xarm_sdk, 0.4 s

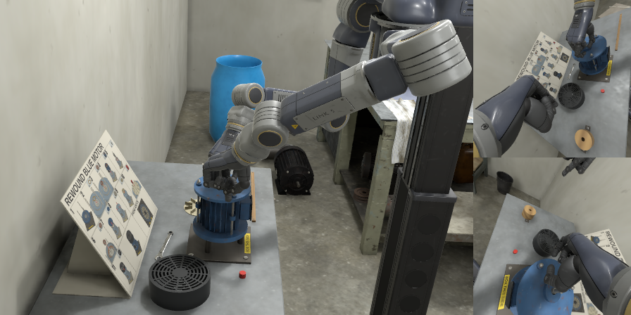R 406 54 225, 0 0 -100, 42 91 0, 9, tips 17 30 106, 18 64 108, 6 43 74, -10 40 66, -22 39 59. L 408 294 324, 0 0 -100, -71 71 -1, 0, tips 21 -44 80, 17 -48 125, 6 -44 74, -10 -40 66, -22 -39 59. Base. Camera 406 1308 898, -1 -90 -43, -100 -2 5
right.set_servo_cartesian([405.6, 53.6, 225.1, 180.0, -0.2, 155.0])
right.set_gripper_position(79)
right.move_thumb(16.9, 29.8, 106.0)
right.move_index(18.2, 64.0, 108.1)
right.move_middle(6.4, 43.4, 74.2)
right.move_ring(-9.9, 39.9, 65.9)
right.move_little(-21.5, 39.4, 59.3)
left.set_servo_cartesian([408.2, 293.8, 324.4, -179.7, 0.0, -135.1])
left.set_gripper_position(0)
left.move_thumb(21.3, -44.3, 80.4)
left.move_index(17.5, -48.1, 124.7)
left.move_middle(6.3, -43.9, 74.4)
left.move_ring(-9.8, -40.3, 66.5)
left.move_little(-21.8, -38.7, 59.3)
base.move(0.0, 0.0, 0.0)

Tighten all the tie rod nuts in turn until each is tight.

right.set_servo_cartesian([398.0, 52.0, 207.8, 180.1, -0.2, 171.2])
right.set_gripper_position(78)
right.move_thumb(16.2, 30.0, 106.5)
right.move_index(18.4, 63.9, 108.1)
right.move_middle(6.4, 43.5, 74.3)
right.move_little(-20.9, 39.5, 58.9)
left.set_servo_cartesian([408.6, 293.9, 324.2, -179.7, 0.0, -135.1])
left.move_thumb(21.3, -44.2, 80.6)
left.move_index(17.5, -48.3, 124.9)
left.move_middle(6.2, -43.6, 74.6)
left.move_ring(-9.9, -40.0, 67.0)
left.move_little(-21.8, -38.7, 60.0)
